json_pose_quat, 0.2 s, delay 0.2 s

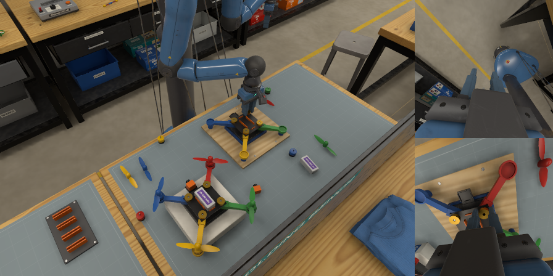R 288 -177 883, 0 0 -100, 58 81 0, 23. L 191 480 910, 0 0 -100, 18 -98 0, 33. Base. Camera 437 -993 1720, -23 58 -78, 93 38 0
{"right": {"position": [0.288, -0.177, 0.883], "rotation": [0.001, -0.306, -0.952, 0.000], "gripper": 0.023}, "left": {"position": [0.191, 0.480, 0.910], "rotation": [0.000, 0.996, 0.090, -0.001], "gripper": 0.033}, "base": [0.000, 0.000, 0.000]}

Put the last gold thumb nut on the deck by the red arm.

{"right": {"rotation": [0.001, -0.668, -0.744, 0.000], "gripper": 0.017}}
